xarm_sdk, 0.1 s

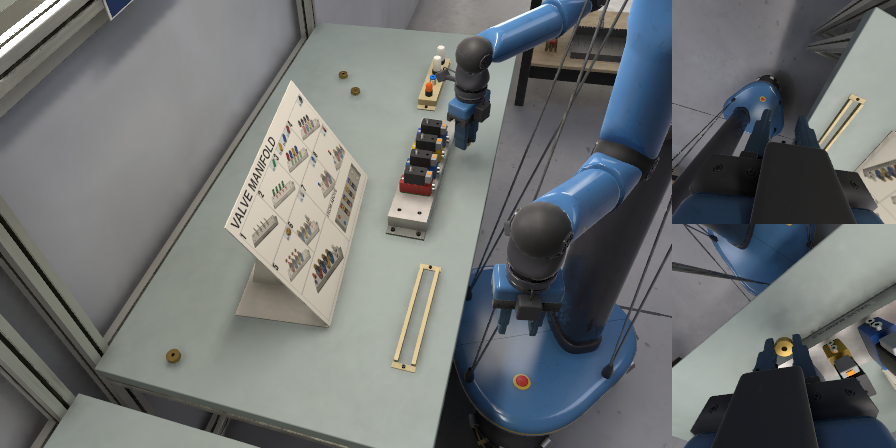R 208 -157 60, 0 0 -100, 78 63 0, 25. L 284 393 140, 0 0 -100, 97 -26 0, 36. Base. Camera 564 875 953, -2 -68 -73, -99 12 -9
right.set_servo_cartesian([208.0, -156.9, 60.3, 179.9, 0.3, 129.0])
right.set_gripper_position(226)
left.set_servo_cartesian([284.1, 393.1, 140.1, -179.9, 0.1, 75.2])
left.set_gripper_position(325)
base.move(0.0, 0.0, 0.0)

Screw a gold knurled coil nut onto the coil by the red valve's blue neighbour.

right.set_servo_cartesian([228.0, -148.0, 105.7, 180.1, 0.3, 138.1])
right.set_gripper_position(0)
left.set_servo_cartesian([284.3, 393.2, 140.0, -179.9, 0.1, 75.2])
